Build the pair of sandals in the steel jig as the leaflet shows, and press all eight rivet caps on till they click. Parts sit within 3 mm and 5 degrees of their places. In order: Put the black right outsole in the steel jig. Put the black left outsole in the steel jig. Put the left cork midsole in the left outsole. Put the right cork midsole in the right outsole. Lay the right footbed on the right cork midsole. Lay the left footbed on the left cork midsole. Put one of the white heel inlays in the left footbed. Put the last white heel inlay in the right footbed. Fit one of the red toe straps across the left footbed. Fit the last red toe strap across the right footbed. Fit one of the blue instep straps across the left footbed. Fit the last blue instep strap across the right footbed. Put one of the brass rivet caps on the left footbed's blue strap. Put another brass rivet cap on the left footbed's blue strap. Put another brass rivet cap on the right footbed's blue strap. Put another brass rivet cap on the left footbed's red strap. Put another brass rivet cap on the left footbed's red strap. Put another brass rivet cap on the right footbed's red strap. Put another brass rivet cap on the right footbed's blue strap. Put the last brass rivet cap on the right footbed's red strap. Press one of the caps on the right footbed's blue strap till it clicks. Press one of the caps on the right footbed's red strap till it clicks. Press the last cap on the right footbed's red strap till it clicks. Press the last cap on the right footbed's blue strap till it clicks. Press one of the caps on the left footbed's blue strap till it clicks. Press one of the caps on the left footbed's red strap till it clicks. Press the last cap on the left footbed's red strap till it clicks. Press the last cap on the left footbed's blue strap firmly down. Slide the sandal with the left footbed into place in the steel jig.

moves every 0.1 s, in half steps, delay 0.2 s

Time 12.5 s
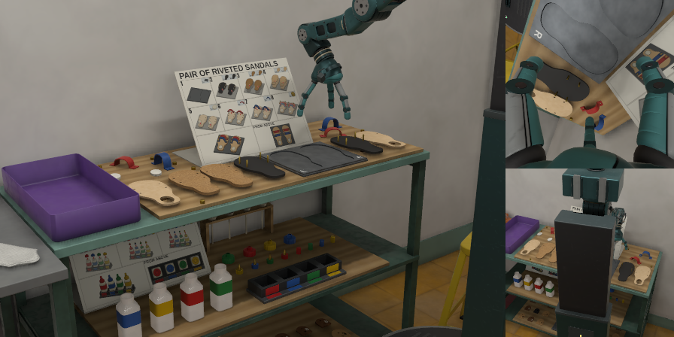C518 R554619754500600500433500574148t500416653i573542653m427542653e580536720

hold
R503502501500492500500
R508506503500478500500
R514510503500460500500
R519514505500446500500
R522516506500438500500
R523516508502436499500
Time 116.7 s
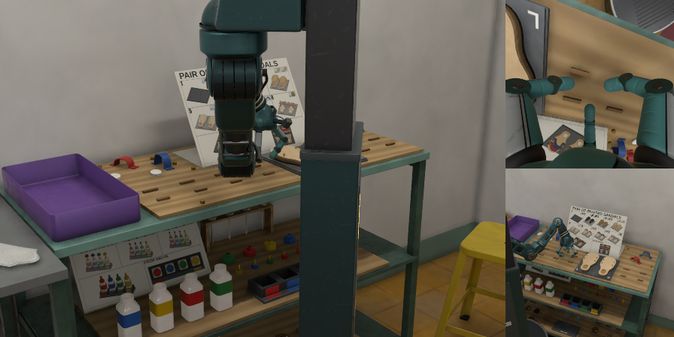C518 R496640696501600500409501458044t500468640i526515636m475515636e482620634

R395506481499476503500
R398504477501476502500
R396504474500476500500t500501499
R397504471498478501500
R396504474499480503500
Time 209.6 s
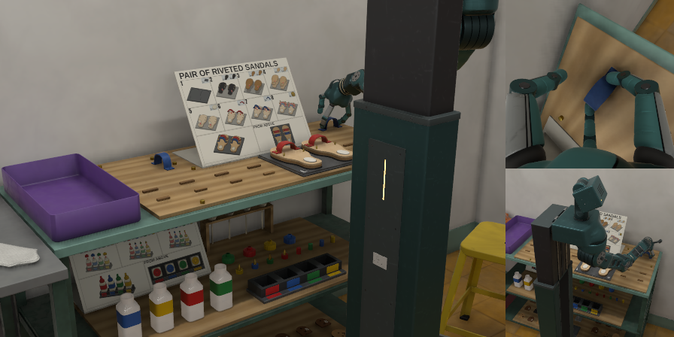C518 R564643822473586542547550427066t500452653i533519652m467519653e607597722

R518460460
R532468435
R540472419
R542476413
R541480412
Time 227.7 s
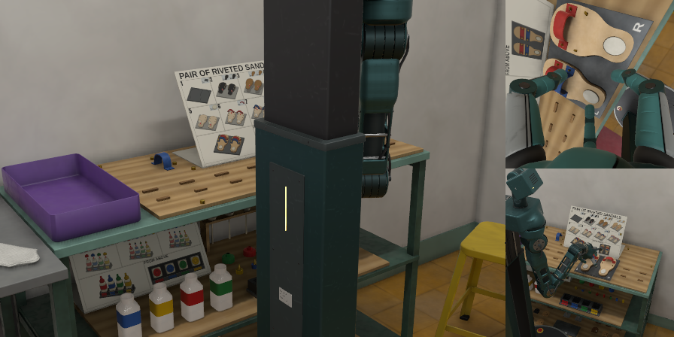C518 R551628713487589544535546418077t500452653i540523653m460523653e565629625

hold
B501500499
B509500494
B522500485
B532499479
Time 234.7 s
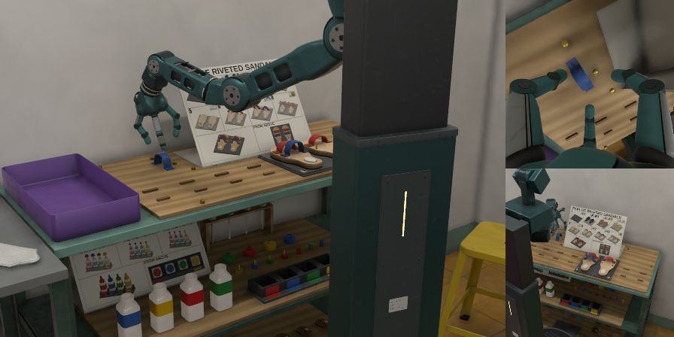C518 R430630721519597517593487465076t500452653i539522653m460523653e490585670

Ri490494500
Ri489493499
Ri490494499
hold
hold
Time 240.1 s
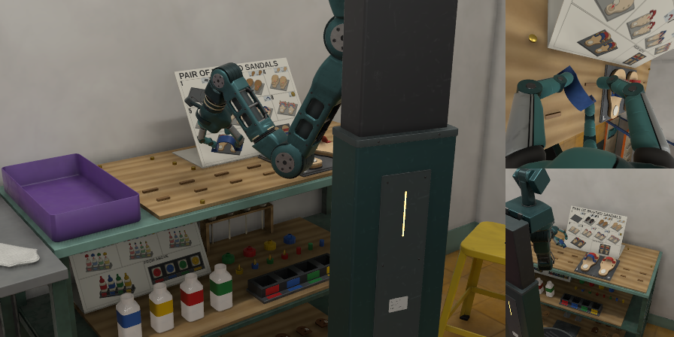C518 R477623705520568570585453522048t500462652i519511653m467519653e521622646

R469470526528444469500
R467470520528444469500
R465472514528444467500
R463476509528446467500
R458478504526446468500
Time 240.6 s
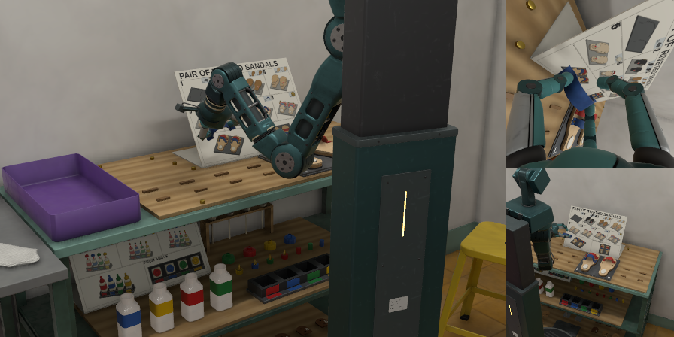C518 R469614713495545589551424541048t500462652i519511653m467519653e521622646

R459482500526446468500
R461484494526446468500
R461488490526448468500
R463492485524448469500
R464494480523448467500
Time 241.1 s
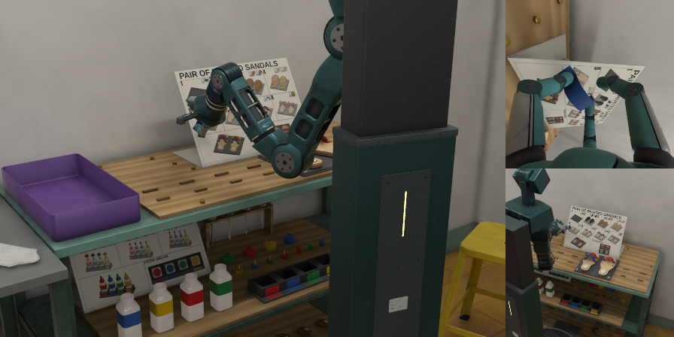C518 R456609713459529586502405533048t500462652i519511653m467519653e521622646

R467498477523448467500
R467502472523448467500
R470508469523446467500
R474510468523446467500
R480514467523448467500
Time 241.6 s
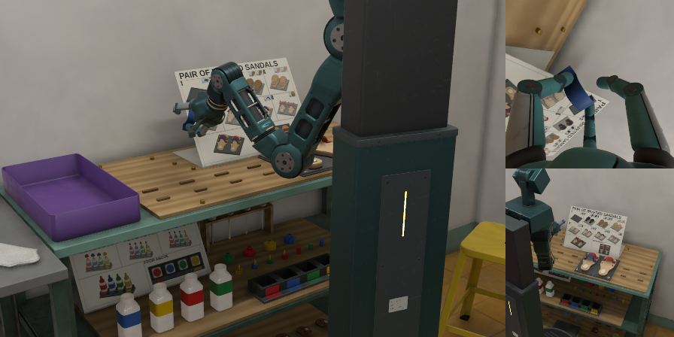C518 R448608707433529568467406508048t500462652i519511653m467519653e521622646

R486516465524448464500
R489520463524446464500
R493520462522446465500
R500524463522446463500
R505526465523446462500
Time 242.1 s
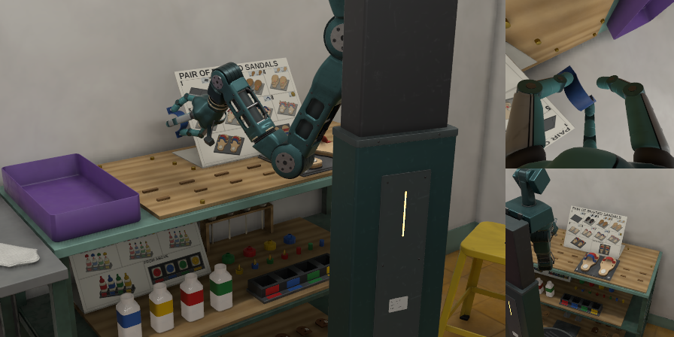C518 R443613697418541539446423467048t500462652i519511653m467519653e521622646

R512528467523444462500
R517530467523444460500
R525530472523446460500
R529530475523446460500
R535528479523446460500
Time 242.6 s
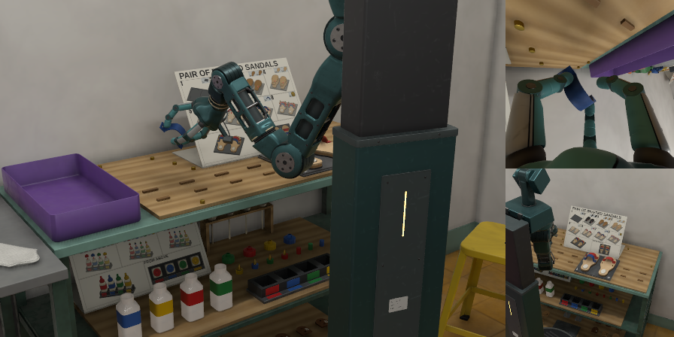C518 R446621687424565509450452428048t500462652i519511653m467519653e521622646

R539526484523444460500
R544524491524446458500
R546524496524446458500
R548520502522446459500
R551518507521446457500
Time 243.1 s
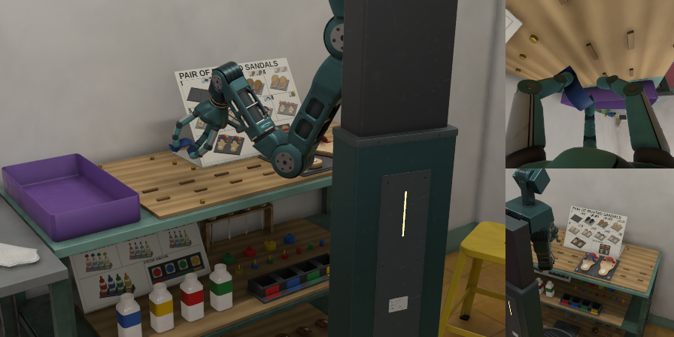C518 R456628683452588494481483403048t500462652i519511653m467519653e521622646

R553512513523448456500
R553508517524448458500
R548502521521452461500
R541498522518458465500
R532496519515468472500
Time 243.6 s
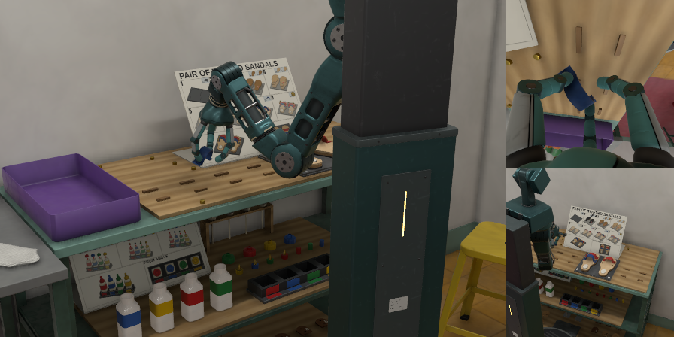C518 R472632686494600501530503405048t500462652i519511653m467519653e521622646

R522498512511478480500
R511500506506490489500
hold
hold
hold
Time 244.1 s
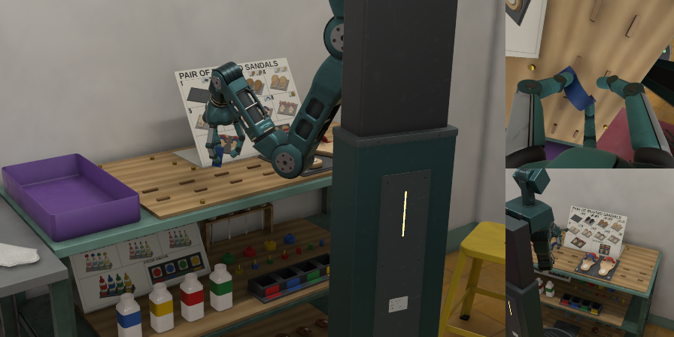C518 R477632690509599509546504411048t500462652i519511653m467519653e521622646

R509482511498504501500
R521466524497508499500
R539466547497518497500
R558476567497526497500
R571488579496532495500
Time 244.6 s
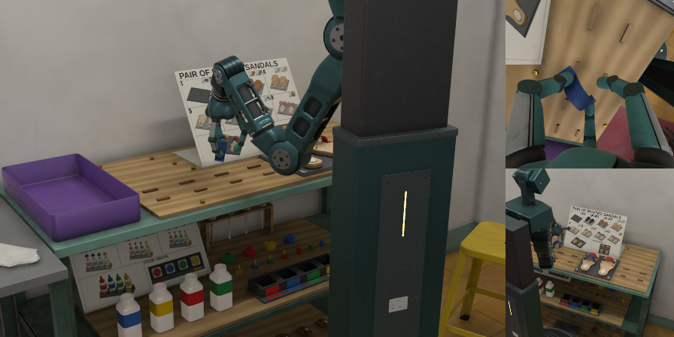C518 R481627694510599507540502408048t500462652i519511653m467519653e519620651

R578496580496532495500
R581500577494532496500
R584500573494532496500
R586500568496532495500
R589500565496532495500
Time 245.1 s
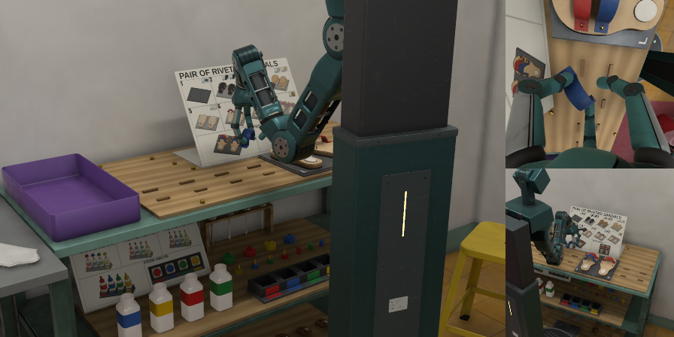C518 R502625714514599498512496401048t500462652i519511653m467519653e524617664

R593500559496530495500
R596500556496530495500
R599500552496530495500
R600500550494532496500
R603498544494530496500
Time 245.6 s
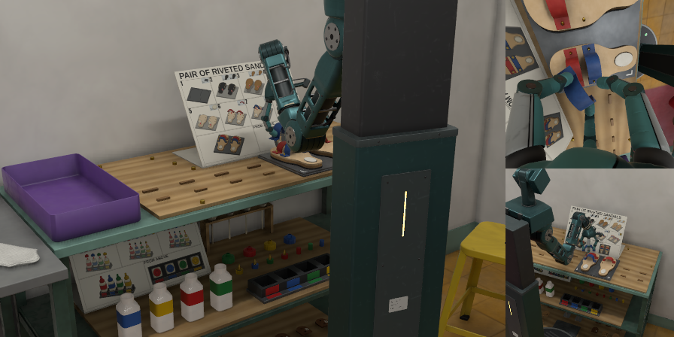C518 R527626729516598489484492402048t500462652i519511653m467519653e533614675

R602502538494530496500
R597514531496528495500
R587524527496524495500
R557532518498516496500
R530534509499508498500
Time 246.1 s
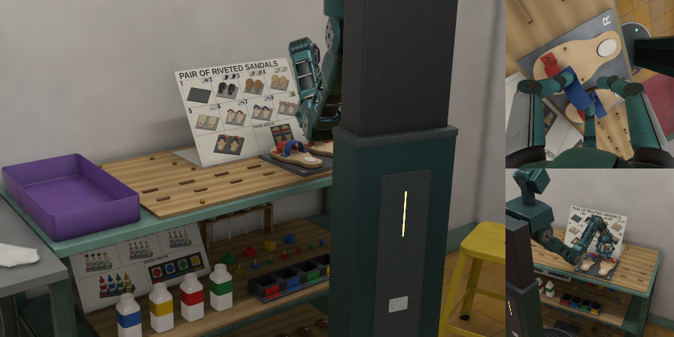C518 R552628738514597479459487410048t500462652i519511653m467519653e544610683

R510524503
hold
R497500499502500499500
hold
R500500500
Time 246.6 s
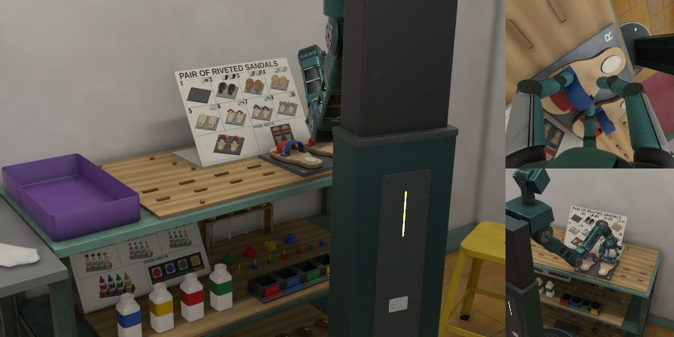C518 R556633740514597479455487411048t500462652i519511653m467519653e546611682

hold
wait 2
R499508498500502500500
R497516497500504500500
R497518497
R499514498
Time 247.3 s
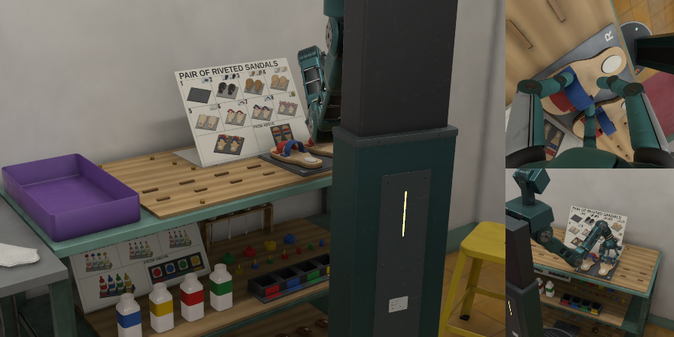C518 R555635739514597478454487412048t500462652i519511653m467519653e546612681

R500510500
R500506500
hold
R500500500
hold
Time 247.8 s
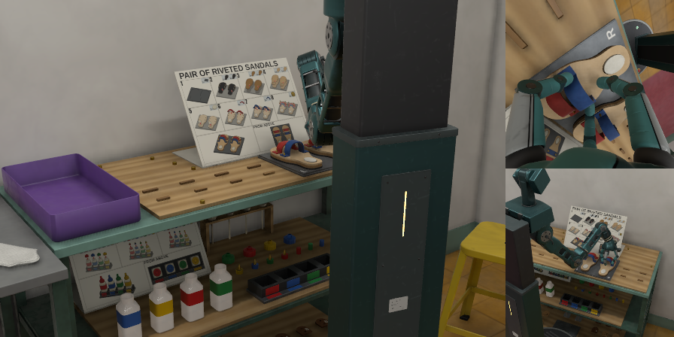C518 R555637739514597478454487412048t500462652i519511653m467519653e546613680

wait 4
Rt500488500m489506500
Rt500481499m487507500
Rt500480499m487508500
Rt500495500m495503500
Rt500507501m502499500
Rt500510501m505497500
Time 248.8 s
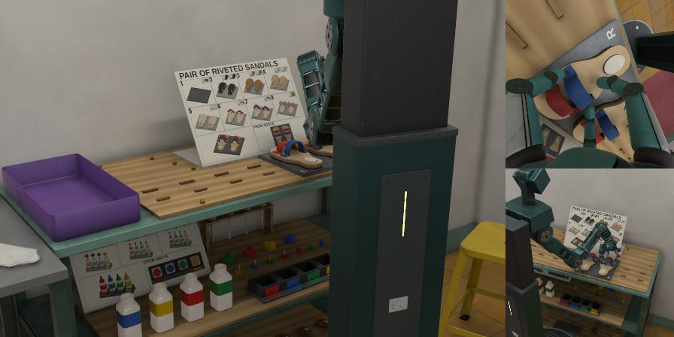C518 R555637739514597478454487412070t500443651i519511653m455526653e546613680

hold
Rt500503500
hold
hold
R500482500
R500466500
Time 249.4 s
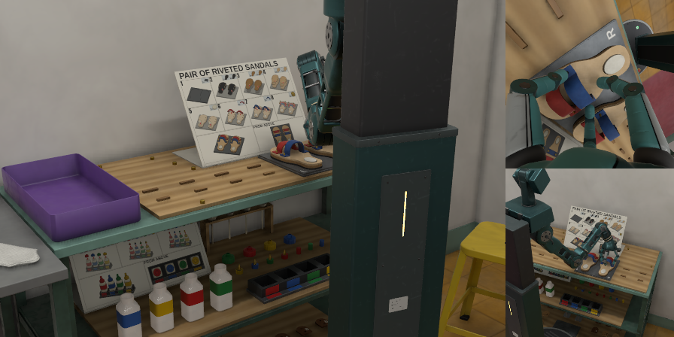C518 R555637739514597478454487412060t500453653i519511653m459523653e546613680

R501456502
R500462500
R500476500
hold
hold
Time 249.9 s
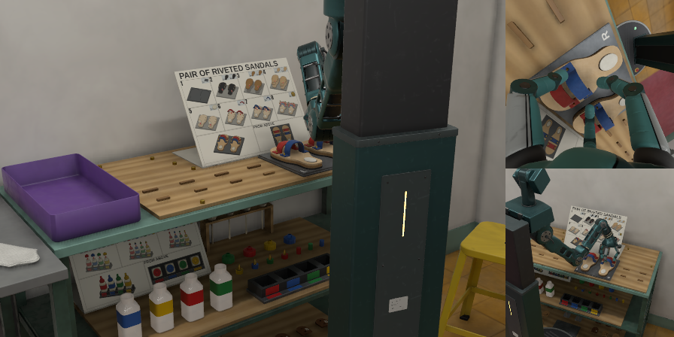C518 R556628739514597479454488412060t500453653i519511653m459523653e546610684

R500500500t500501500
Rt500508503i499500502m504498503
Rt500532504i498499504m511494506
Rt500554497i497498507m520489508
Rt500566483i501501507m520488506
Rt500547481i496498503
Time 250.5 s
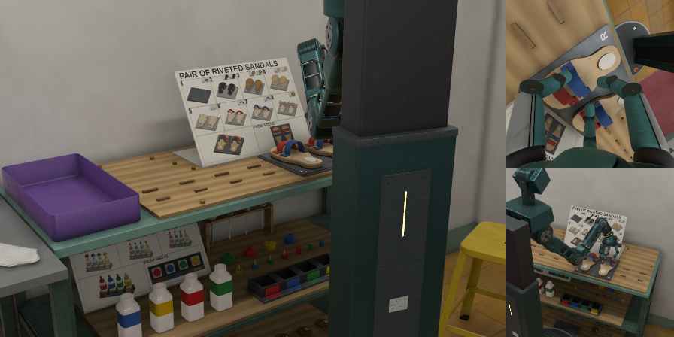C518 R556628739514597478454487412032t500485657i518511658m468519659e546610684

Rm508496500
Rt500507495i498499500m506497499
Rt500497502i498499498m506497496
Rt500489507i496498486m507496485
Rt500476512i496498466m503498466
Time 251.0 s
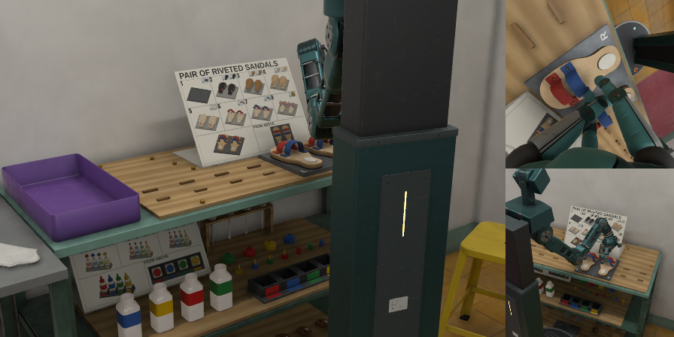C518 R556628739514597478454487412029t500531639i516509661m483510662e546610684

Rt500478510i505503458m494503459
Rt500479509i508505468m491505468
Rt500481510i501500481m499500481
Rt500492503i503502497m497502497
Rt500497500i502501498m498501498
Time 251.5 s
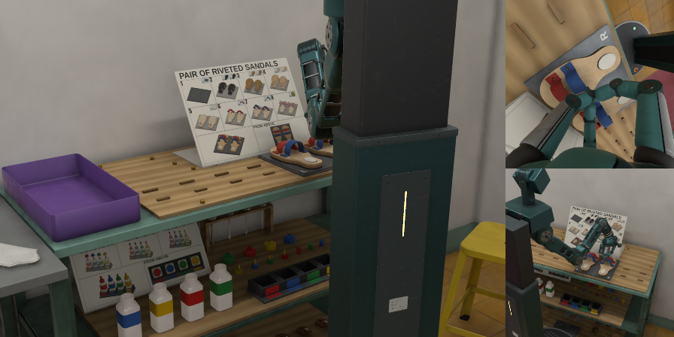C518 R555628739514597478454487412011t500505651i515509616m485509616e546610684

R497498497
R485490489503494501500
R467484477508488503500i500500499m500500499
R441484462512482504500
R422490448515476505500
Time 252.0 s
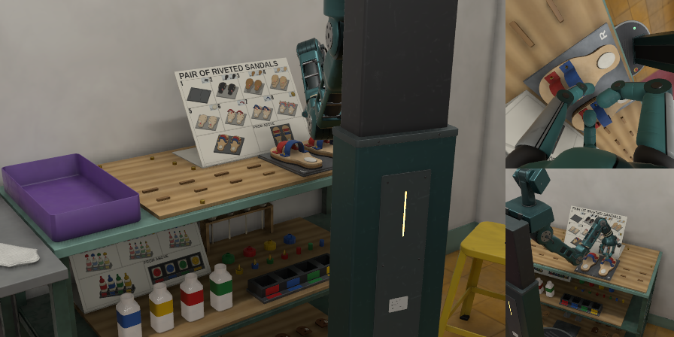C518 R553627738514597480456488411010t500500652i517510613m483510613e545611682

R411496441517472504500
R408500440517472504500
R407500443517472504500
R405500448519472503500
R401500454518472501500
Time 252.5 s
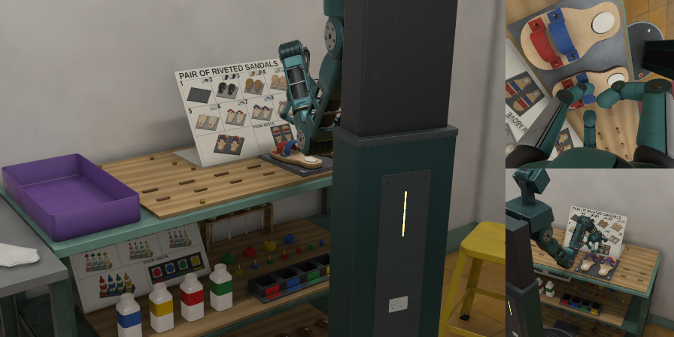C518 R532625725513599498478501402010t500500652i517510613m483510613e536619667

R397500460517472499500
R394500468517472499500
R394502474517472499500
R394502483516474498500
R392500490516476496500
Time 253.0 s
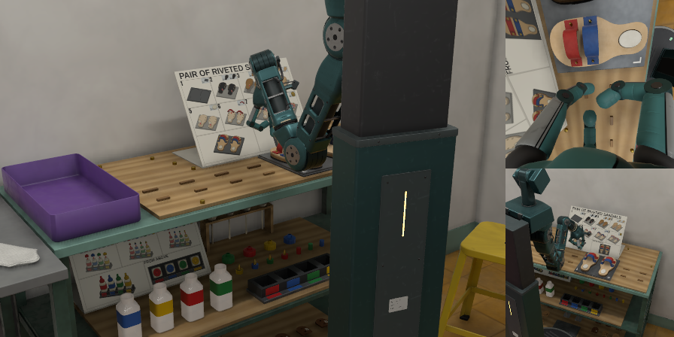C518 R506625715512598518503518402010t500500652i517510613m483510613e528622655

R392500495516476496500
R392502499516476496500
R392500501517478495500
R393502503517478495500
R393512503517478493500
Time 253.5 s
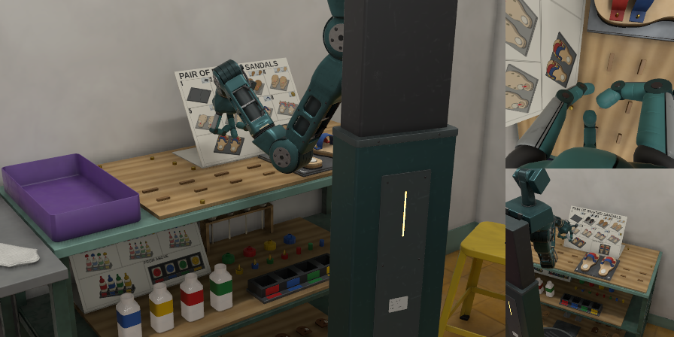C518 R478625714511593534525531408010t500500652i517510613m483510613e517619651

R399524502515478494500
R418546501513482495500
R442564500510488498500
R468562502504494500500
R490548502
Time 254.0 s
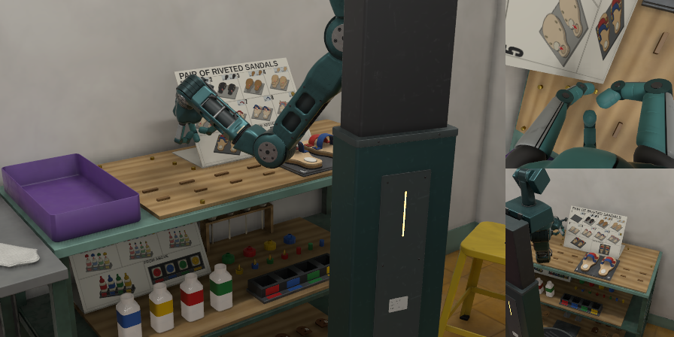C518 R453632714510587548543540419010t500500652i517510613m483510613e510616648

R501526502
hold
hold
R500500500
hold
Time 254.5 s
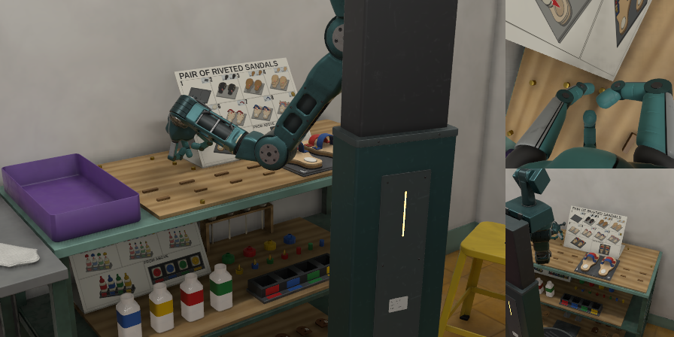C518 R450640715508587549544541420010t500500652i517510613m483510613e511617647

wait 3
R500514500
R500530500
R502534499
R502528499
R500520500
R499512498
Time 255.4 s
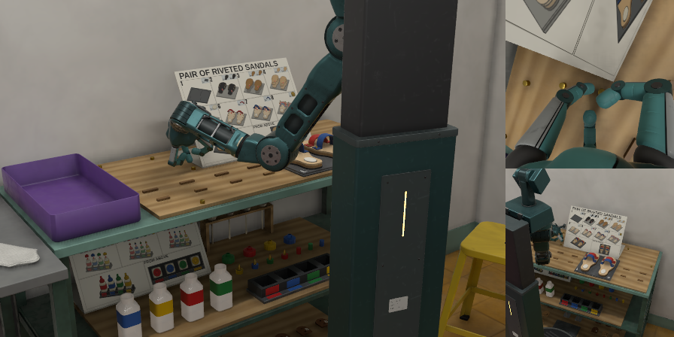C518 R450645715508587549544541420010t500500652i517510613m483510613e512618646

hold
R500502500
hold
hold
R507502491t500500501
R512502482
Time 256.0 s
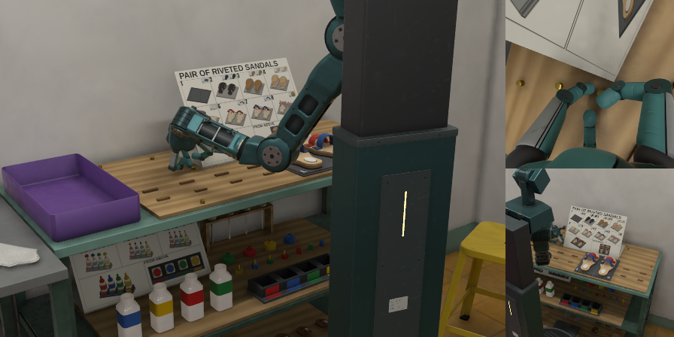C518 R450647714508587549544541420010t500500652i517510613m483510613e512618646

R517502478
R518502475t500503498
R515502479
R511500485t500504498
R504490494
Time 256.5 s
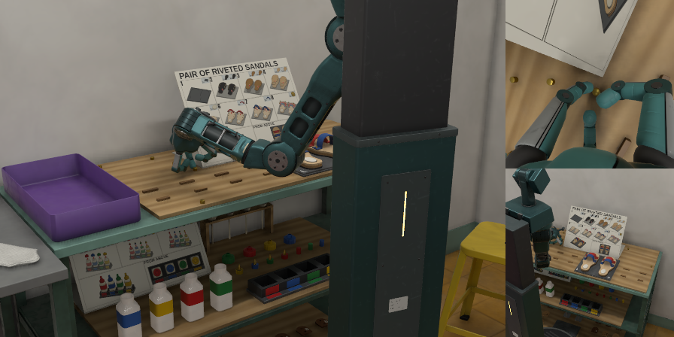C518 R453647709508587549544541420010t500499653i517510613m483510613e516620643

R499478503t500502499
R495468504
R499470503t500499500
R500480500
hold
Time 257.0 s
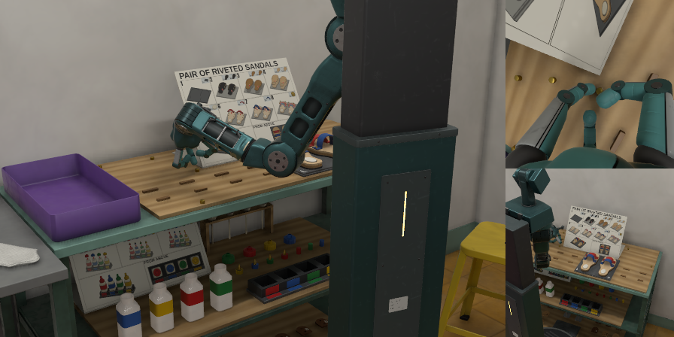C518 R454642709508587549544541420010t500501652i517510613m483510613e515620644

R500498500502500499500
hold
hold
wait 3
R500490500
R500480500
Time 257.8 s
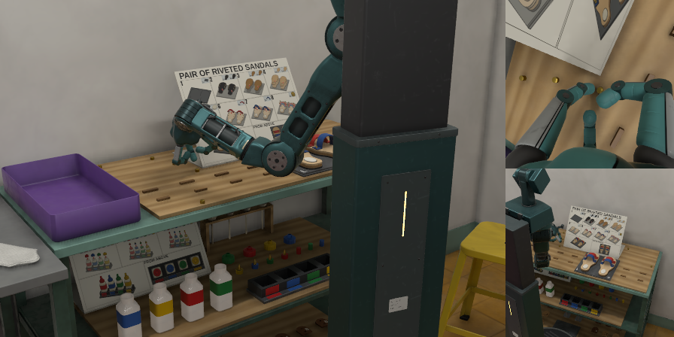C518 R454641709508586550544541420010t500501652i517510613m483510613e515620644

R500474500
R500478500
R500486500
hold
hold
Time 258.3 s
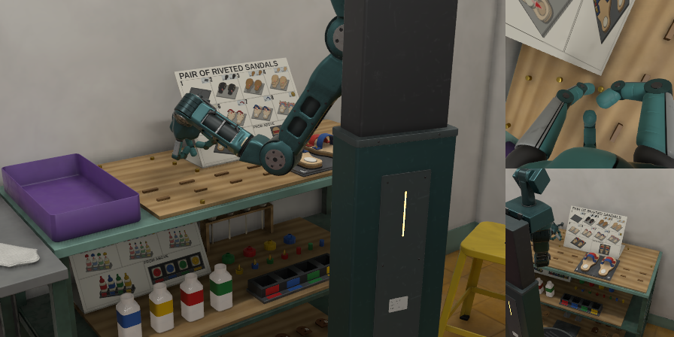C518 R453636709508586550544541420010t500501652i517510613m483510613e513619644

hold
Rt500495502i501501504m499501504
Rt500475507i509505521m491505521
Rt500449508i530517537m470517537
Rt500433500i544525533m456525533
Rt500444493i545526516m455526516
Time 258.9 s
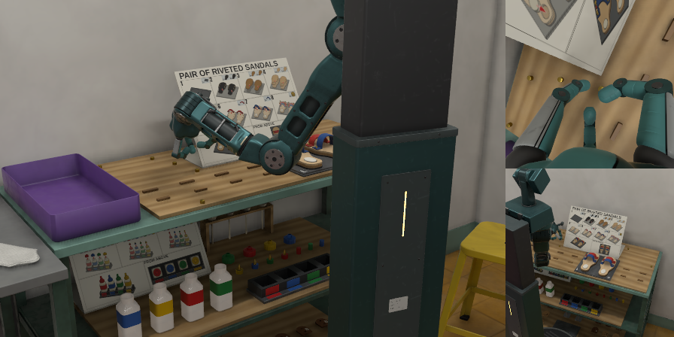C518 R454636709508586550544541420044t500473660i528516636m472516636e513619644

Rt500466492
hold
hold
hold
R504504498498494505500t500507500i495497500m505497500
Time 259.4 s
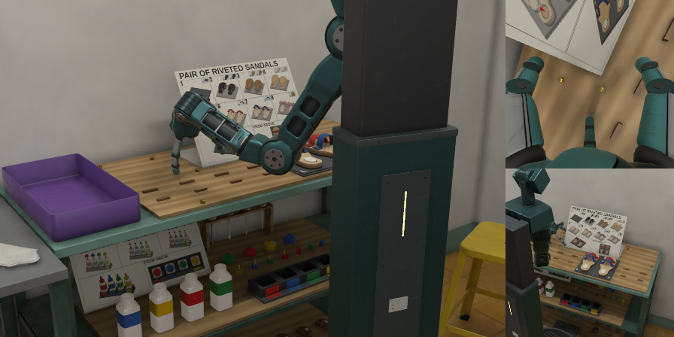C518 R454636709508586550544541420148t500416653i572542653m428542653e513619644

R507510497496488512500t500513500i490494500m510494500
R512518493494484522500t500512500i490494500m510494500
R513522490494480528500t500508499i491495499m509495499
R515524489494478528500t500505500i491495500m509495500
R513522490496480528500t500504500i490494500m510494500
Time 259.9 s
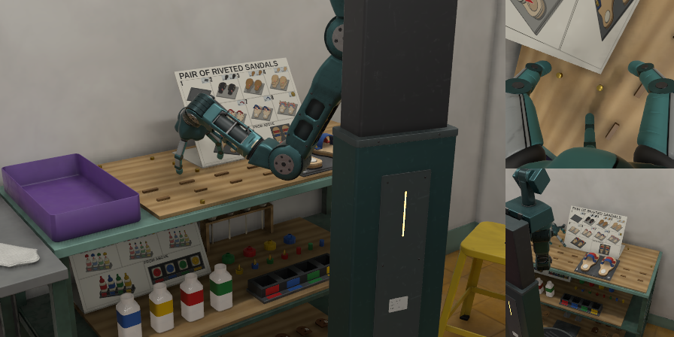C518 R455640708491588547547545424123t500430653i560535653m440535653e523624642

R510518492498484522500t500506500i490494500m510494500
R507512495500488515500t500507500i490494500m510494500
R504506498t500508500i490494500m510494500
Rt500508500i490494499m510494499
Rt500509499i490494494m510494494
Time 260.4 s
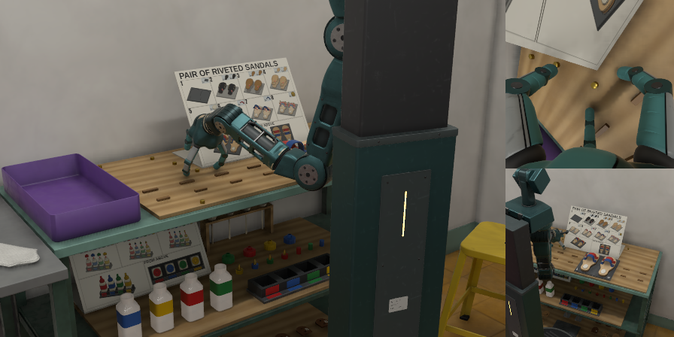C518 R457643706471586543548552429093t500439653i545526653m455526653e535628639

Rt500509500i490494490m510494490
Rt500509500i489494486m511494486
Rt500511496i490494490m510494490
Rt500512490i491495494m509495494
Rt500511487i491495498m509495498
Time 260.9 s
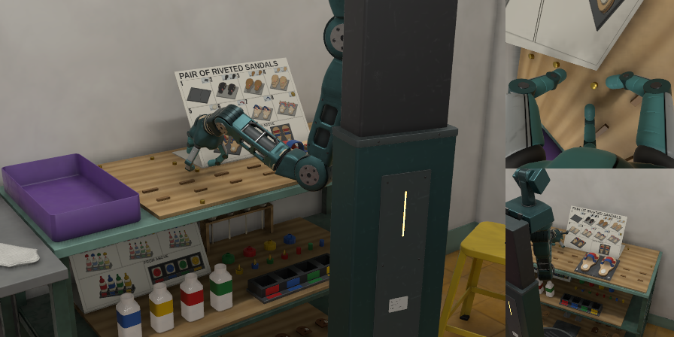C518 R457643706471586543548552429056t500455651i528516638m472516638e535628639

Rt500512488i495497499m505497499
Rt500510494i496497500m504497500
Rt500508497i496498500m504498500
Rt500505499
Rt500505500
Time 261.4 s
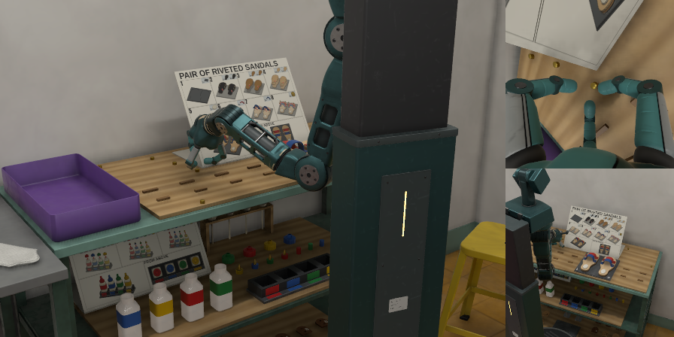C518 R457643706471586543548552429030t500473637i519511636m481511637e535628639

Rt500506500
Rt500503499i497498498m503498498
Rt500500501i500500501m500500501
Rt500501499i498499499m502499499
Rt500501501i502501501m498501501
Rt500502500i501501500m499501500
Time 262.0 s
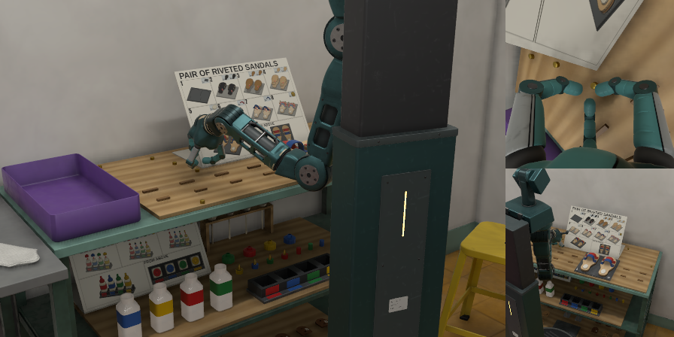C518 R457643706471586543548552429022t500481636i517510636m483510636e535628639

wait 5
R495512504
R491526510
R490528513
R492522512
R494516507
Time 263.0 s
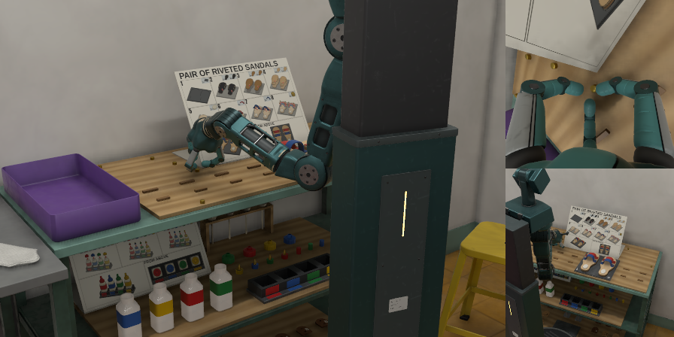C518 R455648708471586543548552429022t500481636i517510636m483510636e535628639

R495510504
R499504503
hold
hold
hold
Rt500505500i496498500m504498500
